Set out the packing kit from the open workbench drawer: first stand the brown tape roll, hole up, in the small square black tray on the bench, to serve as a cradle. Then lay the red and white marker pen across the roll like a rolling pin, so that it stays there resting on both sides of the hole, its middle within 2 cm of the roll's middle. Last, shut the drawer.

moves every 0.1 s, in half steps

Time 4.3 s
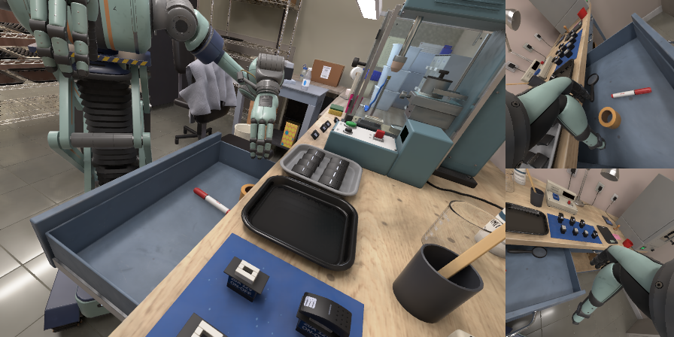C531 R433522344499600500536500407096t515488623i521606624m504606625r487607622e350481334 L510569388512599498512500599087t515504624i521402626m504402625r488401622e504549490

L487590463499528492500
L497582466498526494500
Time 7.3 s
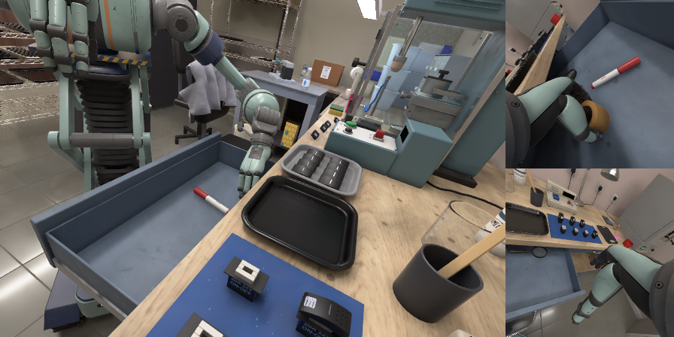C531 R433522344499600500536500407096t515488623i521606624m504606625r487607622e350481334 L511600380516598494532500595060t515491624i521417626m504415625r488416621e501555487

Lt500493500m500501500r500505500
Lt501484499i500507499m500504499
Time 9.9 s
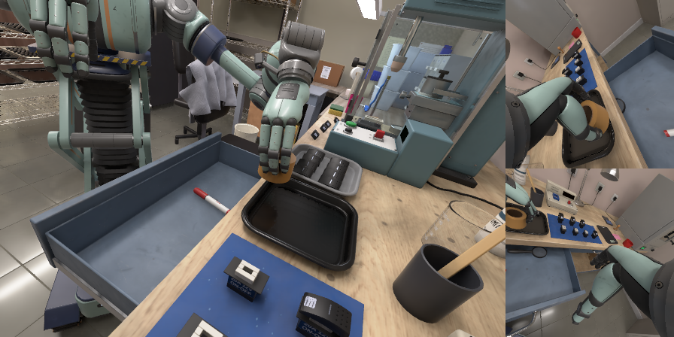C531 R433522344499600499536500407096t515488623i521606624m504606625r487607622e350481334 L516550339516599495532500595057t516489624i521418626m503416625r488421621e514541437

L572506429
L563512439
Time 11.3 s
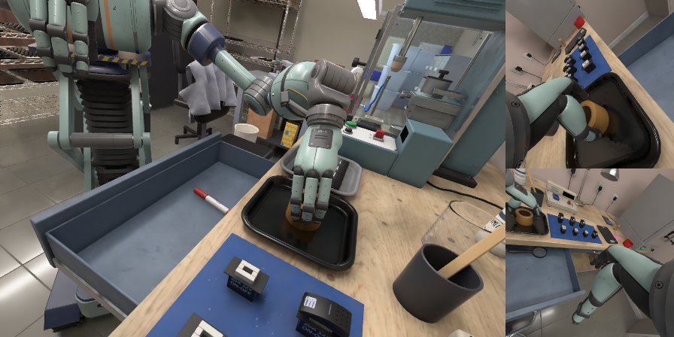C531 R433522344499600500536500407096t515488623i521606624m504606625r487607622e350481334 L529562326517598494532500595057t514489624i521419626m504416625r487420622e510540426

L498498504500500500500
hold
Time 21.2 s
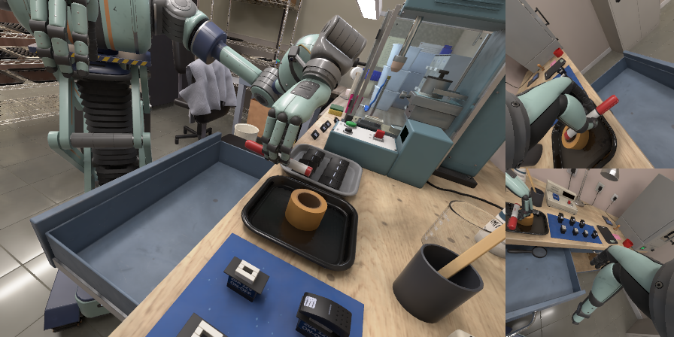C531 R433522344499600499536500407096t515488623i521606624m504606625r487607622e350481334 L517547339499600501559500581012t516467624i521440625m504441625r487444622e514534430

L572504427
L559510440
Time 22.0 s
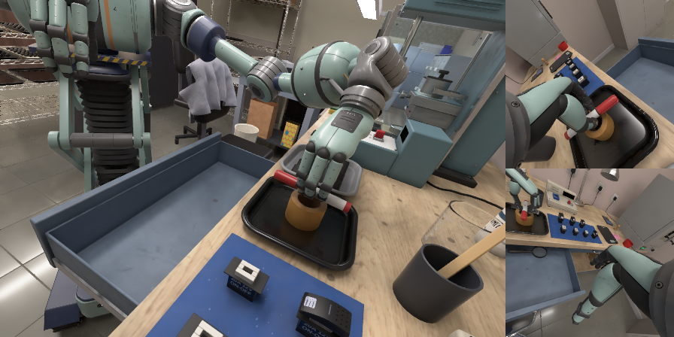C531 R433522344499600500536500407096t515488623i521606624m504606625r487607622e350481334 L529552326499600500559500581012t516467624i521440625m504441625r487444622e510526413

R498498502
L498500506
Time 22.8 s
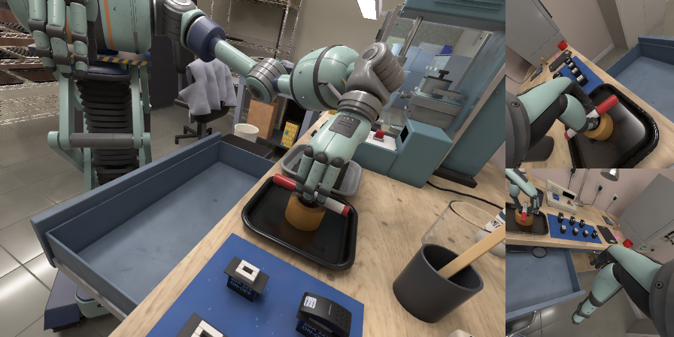C531 R433522344499600500536500407096t515488623i521606624m504606625r487607622e350481334 L529554326500600500559500581012t516467624i521440625m504441625r487444622e510527414

L498504506
L498504504
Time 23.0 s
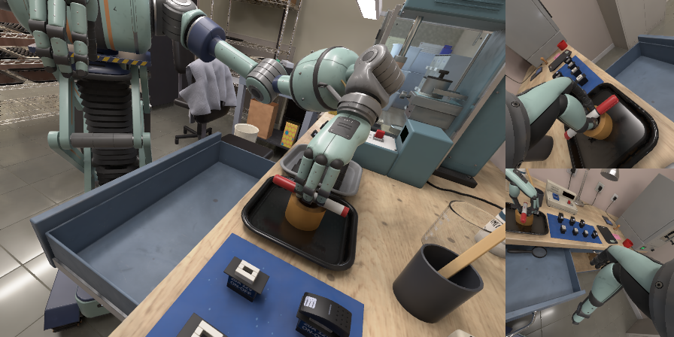C531 R433522344499600500536500407096t515488623i521606624m504606625r487607622e350481334 L529555326499600500559500581012t516467624i521440625m504441625r487444622e510527414

L496504504
L496506504
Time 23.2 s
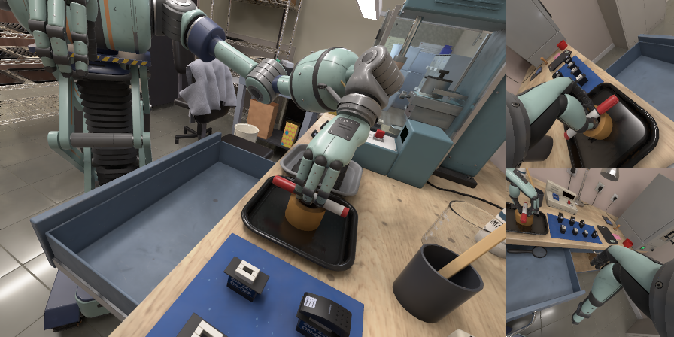C531 R433522344499600500536500407096t515488623i521606624m504606625r487607622e350481334 L530555326499600500559500581012t516468624i521440625m504441625r487444622e509527414

R498498502 L498498506
hold
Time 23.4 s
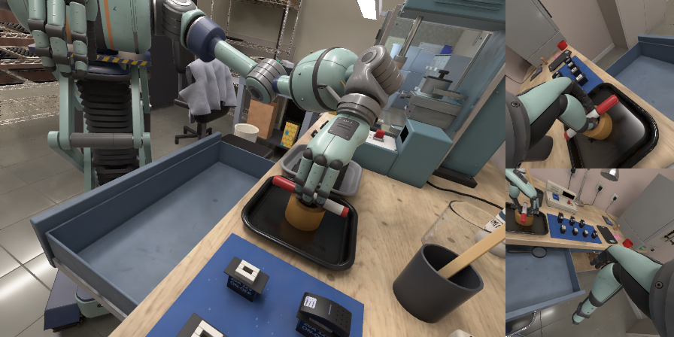C531 R433522344499600499536500407096t515488623i521606624m504606625r487607622e350481334 L529555326500600500559500581012t515468624i521440625m504441625r487444622e509527414

L498498504
hold
hold
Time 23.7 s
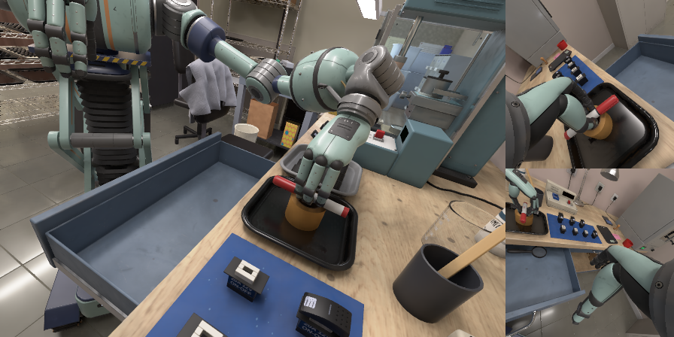C531 R433522344499600500536500407096t515488623i521606624m504606625r487607622e350481334 L530555326499600500559500581012t516468624i521440625m504441625r487444622e510527414

hold
R500500504 Lt499493498i499504498m500501499
Lt500499500i500501500m500501500r500501500
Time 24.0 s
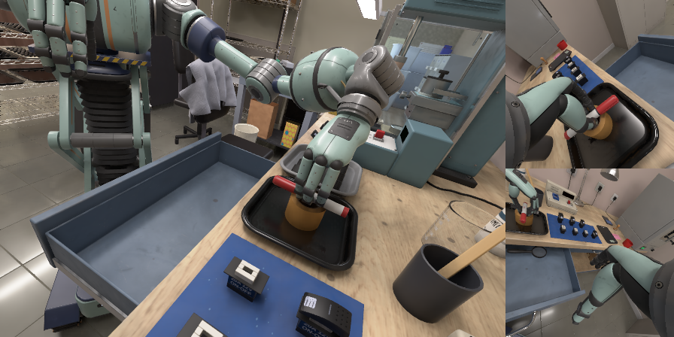C531 R433522344499600500536500407096t515488623i521606624m504606625r487607622e350481334 L530555326500600500559500581012t515468624i521440625m504441625r487444622e509527414

Lt500501500i500499500m500499500r500499500
hold
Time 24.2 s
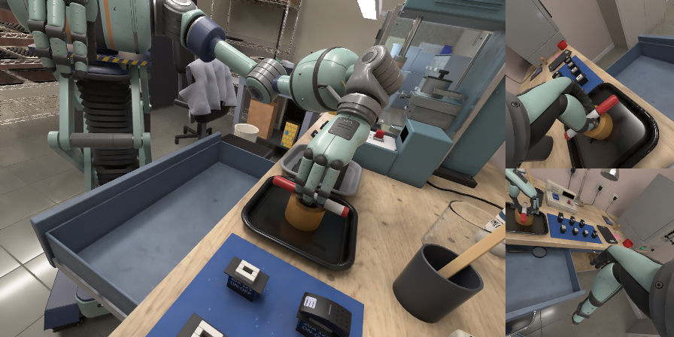C531 R433522344499600500536500407096t515488623i521606624m504606625r487607622e350481334 L530555326500600500559500581015t516469624i521439625m504440625r487443622e510527414

Lt500501500i500499500m500499500r500498500
Li500499500m500498500r500498500
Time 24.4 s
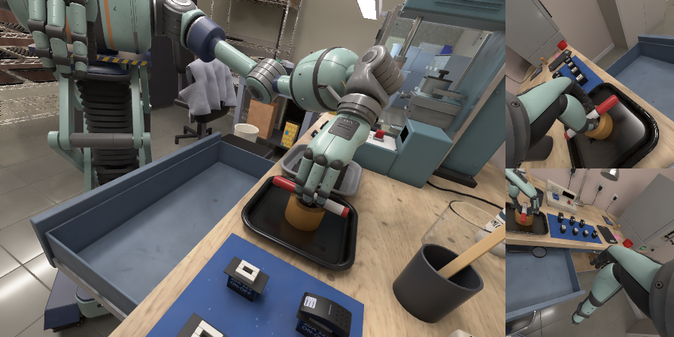C531 R433522344499600500536500407096t515488623i521606624m504606625r487607622e350481334 L530555326500600500559500581016t516470624i521438625m504440625r487442622e510527414

Lt500504500i500496500m500496500r500496500
Lt500506500i500493500m500493500r500491500
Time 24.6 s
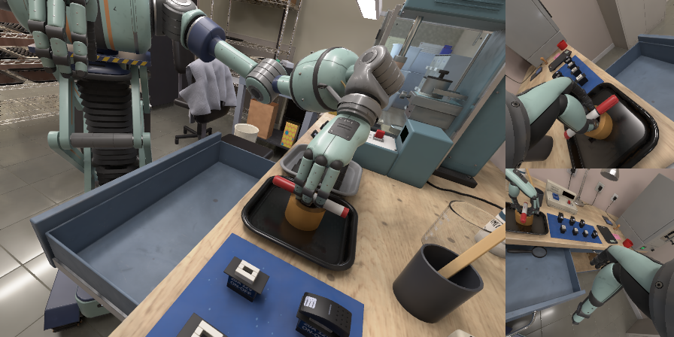C531 R433522344499600500536500407096t515488623i521606624m504606625r487607622e350481334 L530555326499600500559500581020t516472624i521436625m504437625r487439622e510527414

Lr500490500
Lt500502500m500496501
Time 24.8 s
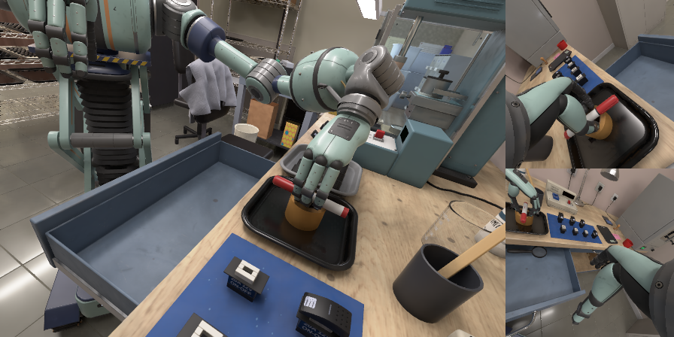C531 R433522344499600500536500407096t515488623i521606624m504606625r487607622e350481334 L530555326499600500559500581027t516475624i521432625m504433625r487434622e509527414

hold
hold
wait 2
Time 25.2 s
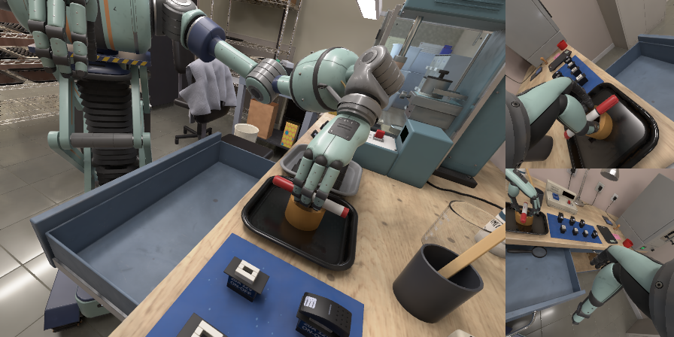C531 R433522344499600500536500407096t515488623i521606624m504606625r487607622e350481334 L530555326499600500559500581029t516475624i521431625m504432626r487431622e509527414

R495510508498492500500 L496486504t499502500i500498500m500497500r500498500
R491524515498484500500 L496472506t499504500i500497500m500496500r500496500
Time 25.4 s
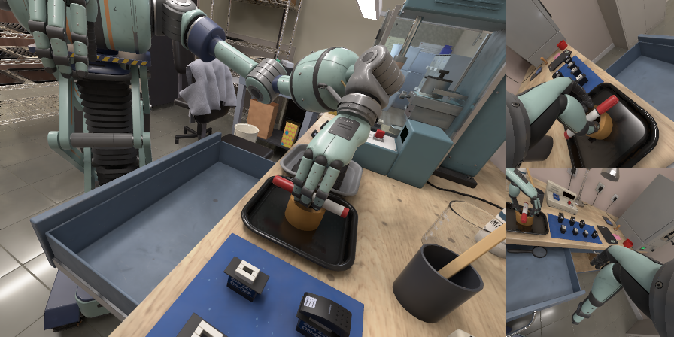C531 R433523344499600499538499408096t515488623i521606624m504606625r487607622e349481333 L530554326499600500559500581030t515475624i521431625m504431626r487430622e510527414

R484540523496474498500 L489450515
R482552529494466498500 L480436529t500502500
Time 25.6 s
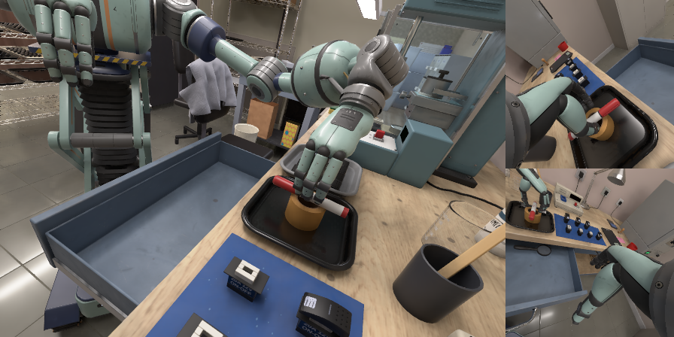C531 R431527346500600498546498411096t515488623i521606624m504606625r487607622e347484332 L529550326500600500559500581035t515478624i521428626m504428626r487427622e510526414

R479558533494462498500 L466438552
R479560533494460498500 L453450569
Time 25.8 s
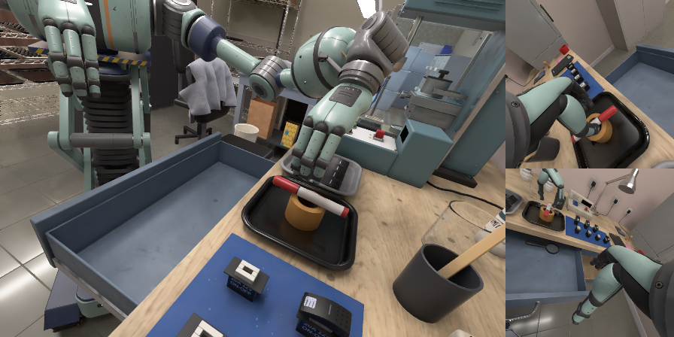C531 R429533349501600496558496418096t515488623i521606624m504606625r487607622e343488331 L526543331500600500559500581036t515479624i521428626m504428626r487427622e512526418

R479560533494460498500 L452462573
R479560533494462500500 L459470561
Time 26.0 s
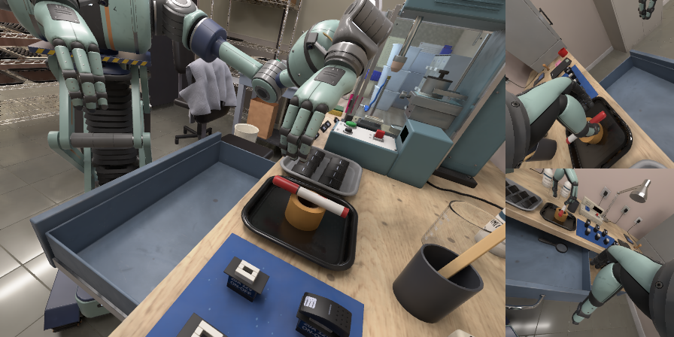C531 R428538351502600494567494426096t515488623i521606624m504606625r487607622e339492330 L522540336500600500559500581036t515479624i521428626m504428626r487427622e514529424

R480560531496462500500 L471482542
R480560531496462498500 L482490527
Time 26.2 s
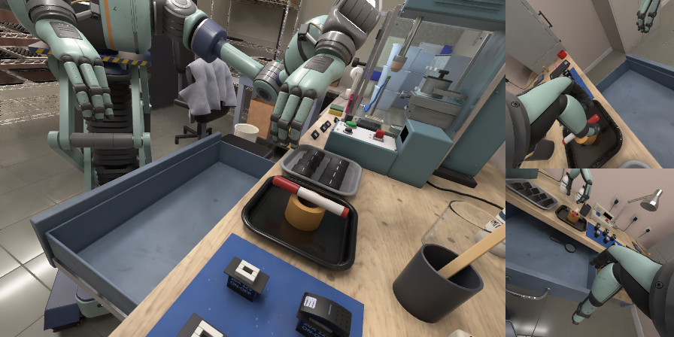C531 R425546355503600493578493438096t515488623i521606624m504606625r487607622e335497329 L518537343500600500559500581036t515479624i521428626m504428626r487427622e515530428

R480562531494460498500 L491494515
R480562531494460498500
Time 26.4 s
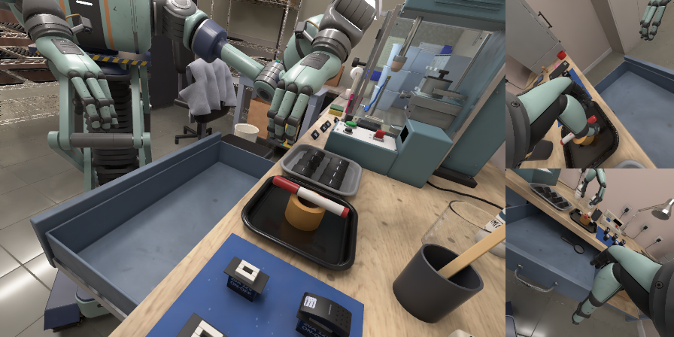C531 R423553358506599491586491450096t515488623i521606624m504606625r487607622e331501329 L517536344500600500559500581036t515479624i521428626m504428626r487427622e516530429

R480560531496462500500
R480560531496462500500
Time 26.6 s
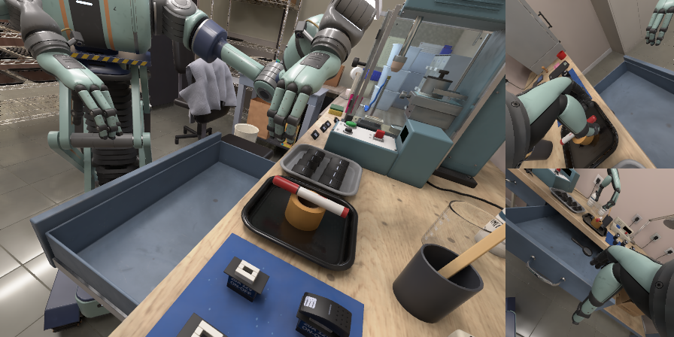C531 R422557360507599491591490460096t515488623i521606624m504606625r487607622e327506329 L517536344500600500559500581036t515479624i521428626m504428626r487427622e516530429

R479560533494462498500
R480562531494462498500
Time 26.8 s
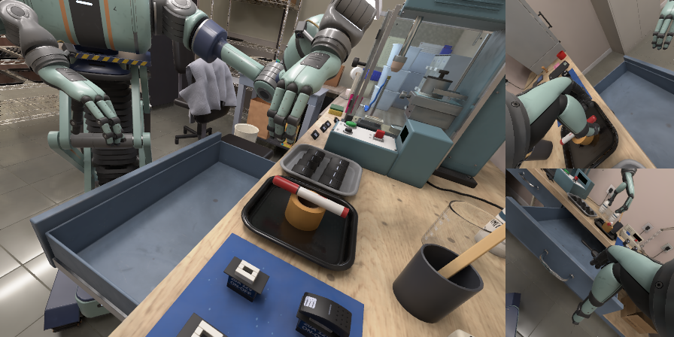C531 R419565364509599490597488477096t515488623i521606624m504606625r487607622e323510330 L517536344500600500559500581036t515479624i521428626m504428626r487427622e516530429

R478562530494460498500
R478562530494460500500
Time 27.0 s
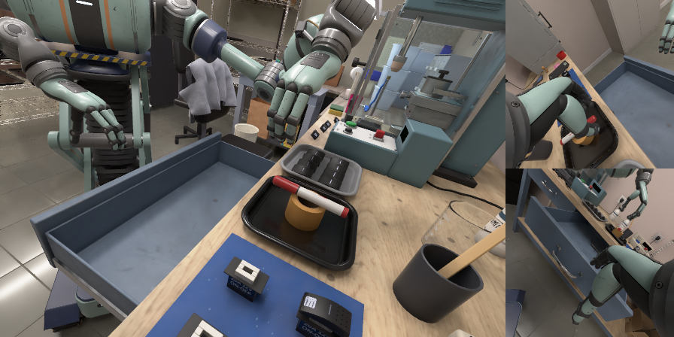C531 R417572367512599489599487491096t515488623i521606624m504606625r487607622e319514331 L517536344500600500559500581036t515479624i521428626m504428626r487427622e516530429

R480562531494462500500
R480560531496462500500
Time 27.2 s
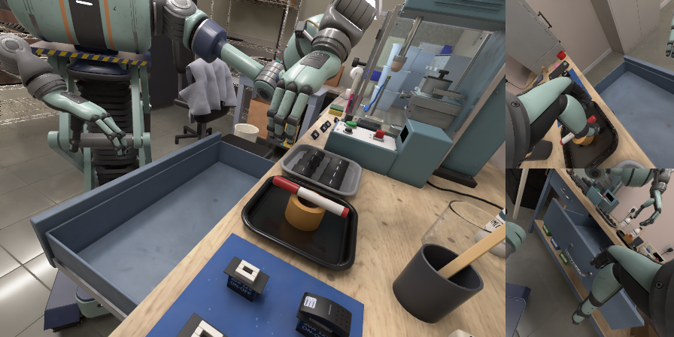C531 R415578370514598489599487506096t515488623i521606624m504606625r487607622e316517331 L517536344500600500559500581036t515479624i521428626m504428626r487427622e516530429

R480562531496462498500
R480562531494462498500
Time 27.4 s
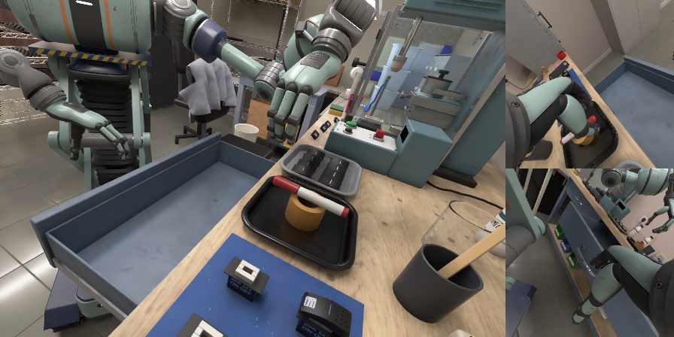C531 R413585373516598490597486520096t515488623i521606624m504606625r487607622e314519332 L517536344500600500559500581036t515479624i521428626m504428626r487427622e516530429

R484564527494464500500
R493562519496470500500
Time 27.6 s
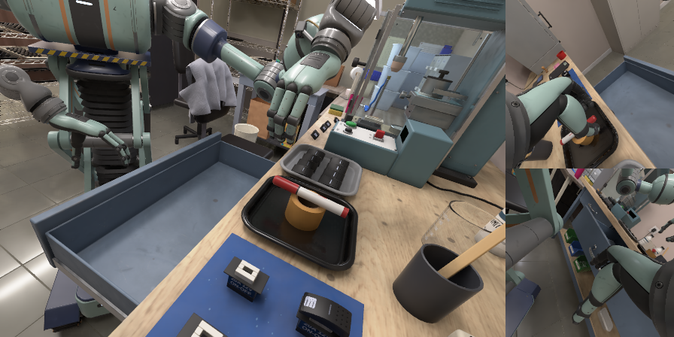C531 R411591376518598490593486533096t515488623i521606624m504606625r487607622e314521333 L517536344500600500559500581036t515479624i521428626m504428626r487427622e516530429

R506558506498484500500
R518550497500494500500
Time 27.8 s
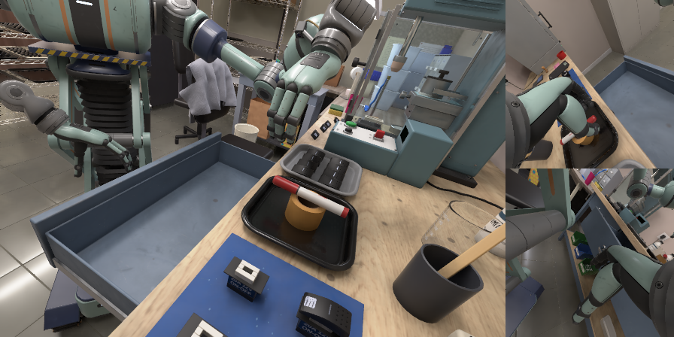C531 R412598376519598490591486539096t515488623i521606624m504606625r487607622e316523333 L517536344500600500559500581036t515479624i521428626m504428626r487427622e516530429

R529532490
R535514487
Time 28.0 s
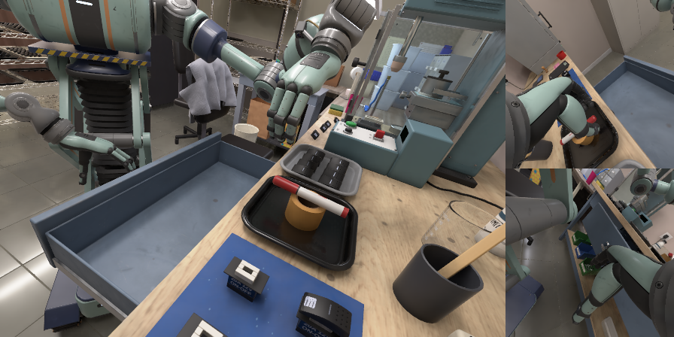C531 R415602375519598491591486540096t515488623i521606624m504606625r487607622e319525333 L517536344500600500559500581036t515479624i521428626m504428626r487427622e516530429

R541502485500504498500
R549500484500508496500
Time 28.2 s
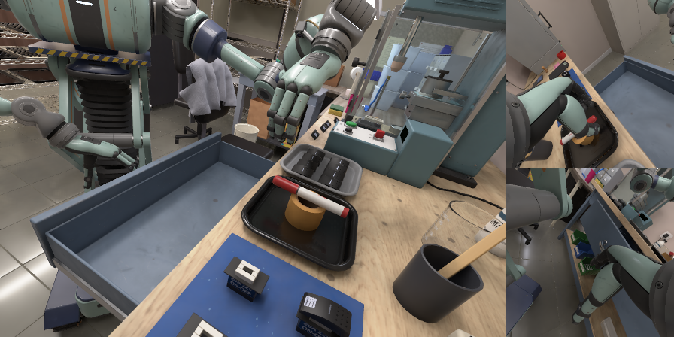C531 R419602373519598491591486540096t515488623i521606624m504606625r489604622e322525332 L517536344500600500559500581036t515479624i521428626m504428626r487427622e516530429

R570502473501514492500
R591504467501520488500r497504499
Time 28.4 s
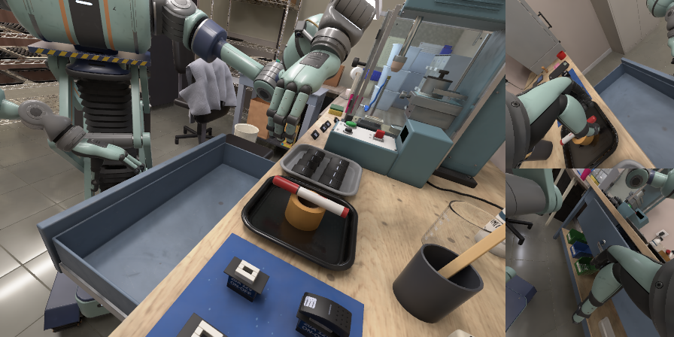C531 R425603371521597490592484536096t515488623i521606624m504606625r490603623e326528333 L516536344500600500559500581036t515479624i521428626m504428626r487427622e516530429

R603506462501524488500r497505499
R607506462501524488500r496506498
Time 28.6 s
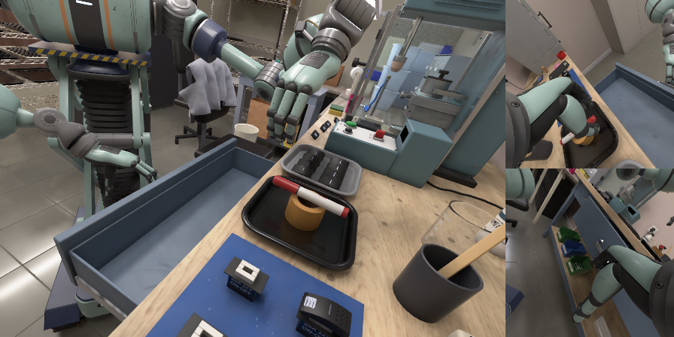C531 R433603368524596489593480530096t515488623i521606624m504606625r490604622e331533334 L517536344500600500559500581036t515479624i521428626m504428626r487427622e516530429

R607504462501524486500r496505498
R605504464501524486500
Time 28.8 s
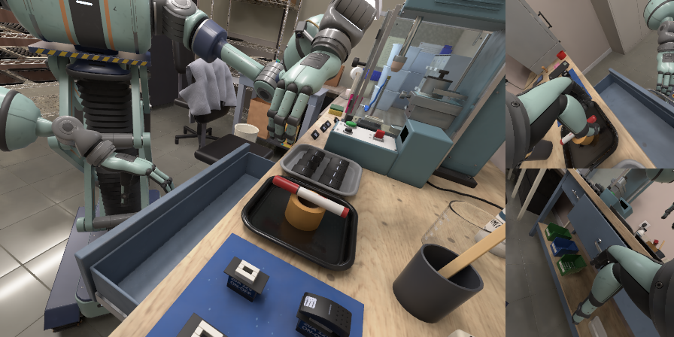C531 R448604363528595487595475520096t515488623i521606624m504606625r488606622e338538337 L517536344500600500559500581036t515479624i521428626m504428626r487427622e516530429

R605504464501522486500r497504499
R603504464501522486500r497504499e573544538
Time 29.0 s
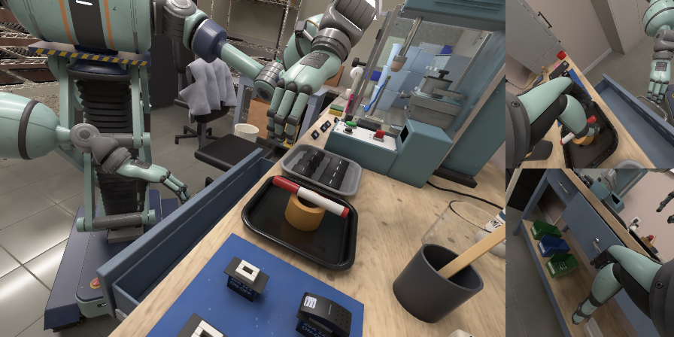C531 R459605358531594485595471513096t515488623i521606624m504606625r487606622e345543340 L517536344500600500559500581036t515479624i521428626m504428626r487427622e516530429

R595504465501520488500e571542541
R587504468501516490500e571528540
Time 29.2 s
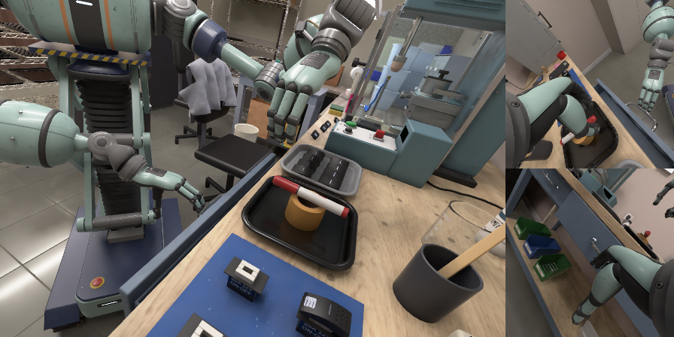C531 R467605355534593484594467507096t515488623i521606624m504606625r486607622e352548344 L517536344500600500559500581036t515479624i521428626m504428626r487427622e516530429

R574502472500512494500r499502499e572508532
R566500473500506496500r500502499
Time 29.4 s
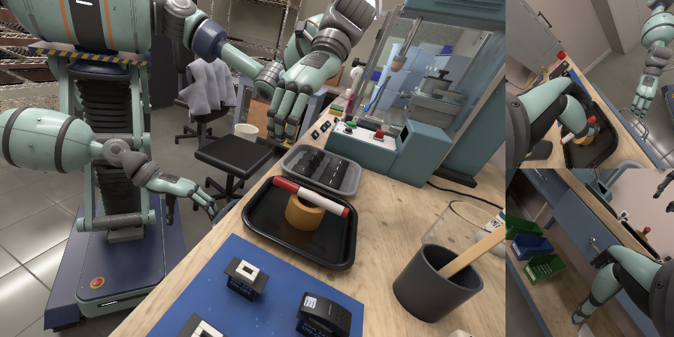C531 R478606351536592482593464501096t515488623i521606624m504606625r486609621e359550348 L517536344500600500559500581036t515479624i521428626m504428626r487427622e516530429

R554498476r500501500
R544500481r501501500
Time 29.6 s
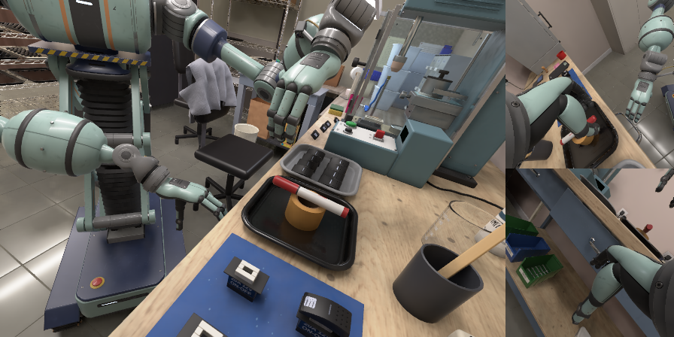C531 R484606348536591482593463501096t515488623i521606624m504606625r486609621e365548349 L517536344500600500559500581036t515479624i521428626m504428626r487427622e516530429

R533498486e547488516
R525498492
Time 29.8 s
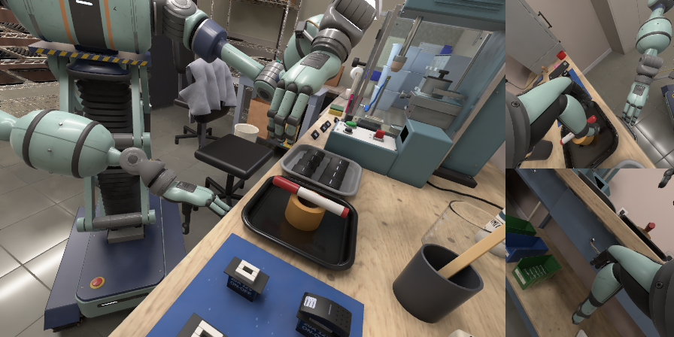C531 R488606346536591482593463501096t515488623i521606624m504606625r487608622e369547351 L517536344500600500559500581036t515479624i521428626m504428626r487427622e516530429

R518500497
R514500497r501500499
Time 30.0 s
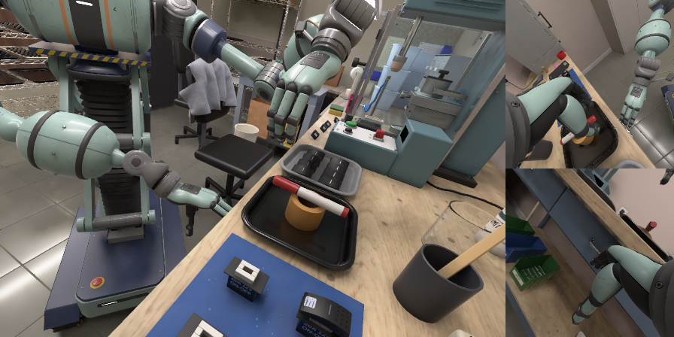C531 R490605345536591482593463501096t515488623i521606624m504606625r487608622e371547352 L517536344500600500559500581036t515479624i521428626m504428626r487427622e516530429

R510500501
R506500500r500499500
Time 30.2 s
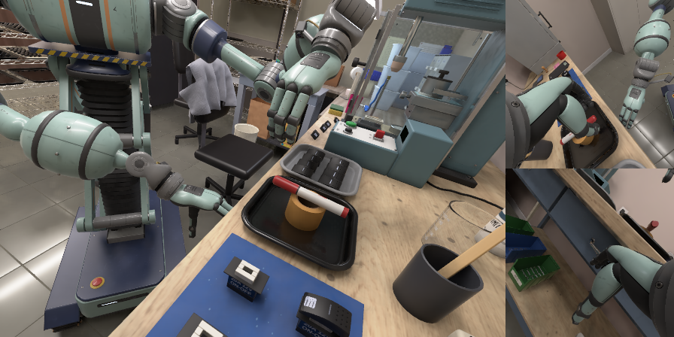C531 R492606344536591482593463501096t515488623i521606624m504606625r488608621e373546352 L517536344500600500559500581036t515479624i521428626m504428626r487427622e516530429

Rr500499501
hold
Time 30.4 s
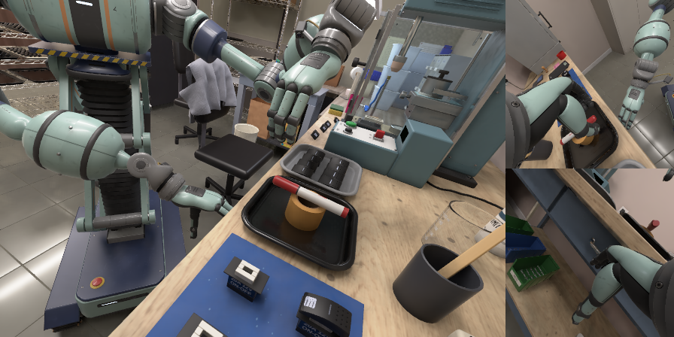C531 R493606344536591482593463501096t515488623i521606624m504606625r487607621e374545353 L517536344500600500559500581036t515479624i521428626m504428626r487427622e516530429

R496498506
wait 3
R495500508
hold
